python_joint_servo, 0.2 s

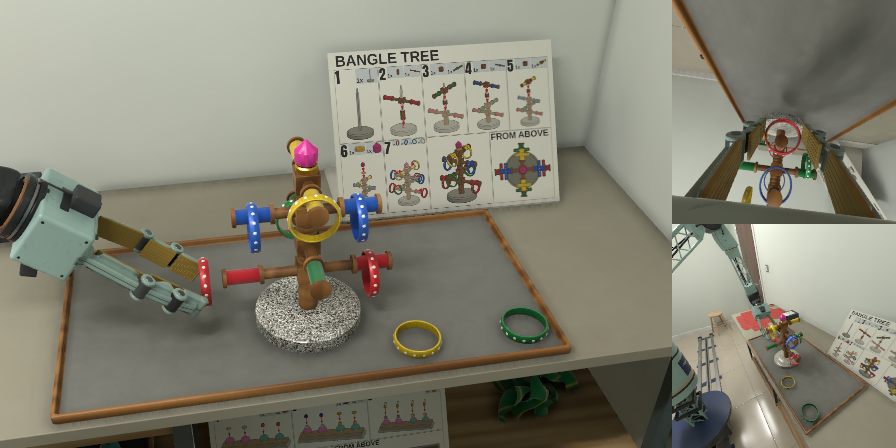R joints -9 50 116 -72 55 -17, 711 -163 899, 1 -78 -62, 100 1 0, 71. Torso joints 144. Camera -222 -197 1642, 80 -16 -57, -19 -98 1
arm.servo_j([-0.150, 0.875, 2.020, -1.251, 0.958, -0.298])
arm.gripper.move(0.071)
torso.move(0.144)

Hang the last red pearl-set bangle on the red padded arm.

arm.servo_j([-0.139, 0.874, 2.024, -1.262, 0.955, -0.296])
arm.gripper.move(0.061)
